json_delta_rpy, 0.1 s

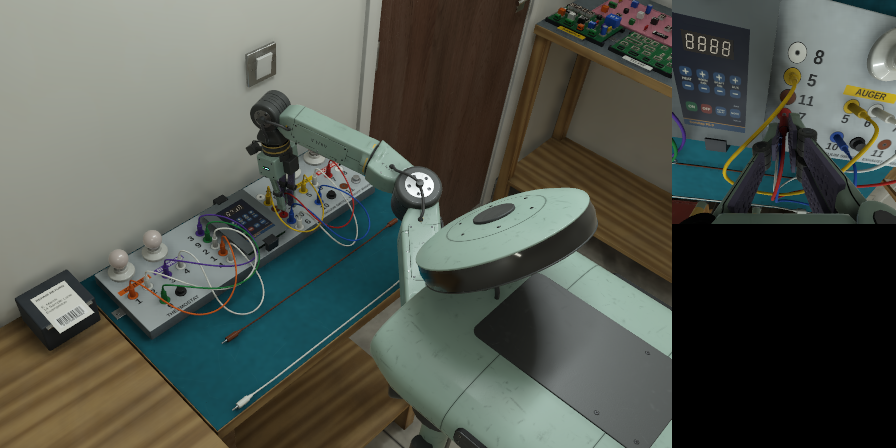R 776 -165 937, -14 -3 -99, 18 -98 0, 11. Base. Camera -166 676 2112, 48 -52 -70, -70 -71 5

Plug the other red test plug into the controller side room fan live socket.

{"arm": {"position": {"x": -0.1, "y": 0.1, "z": -2.8}, "grip": 0.02}}
